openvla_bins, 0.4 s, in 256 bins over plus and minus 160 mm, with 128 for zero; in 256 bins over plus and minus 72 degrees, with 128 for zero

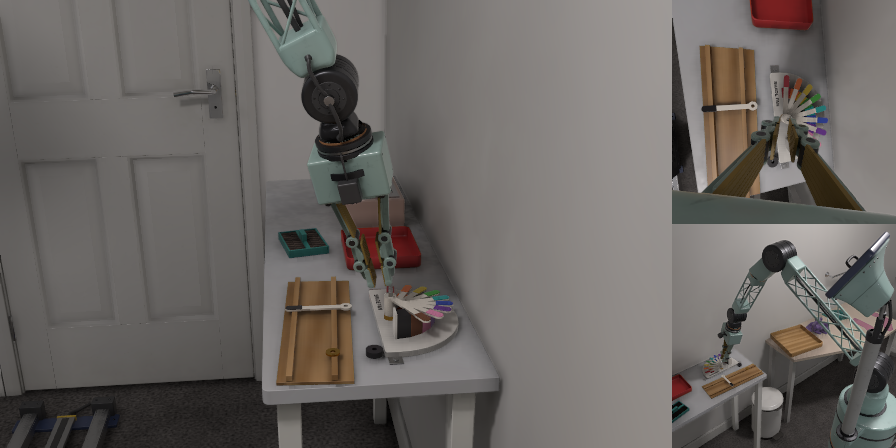R 72 81 1330, 24 84 48, 96 -14 -23, 17. Base. Camera 649, -2 -94 -35

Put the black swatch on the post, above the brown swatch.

112 129 135 134 156 129 24 128 128 128
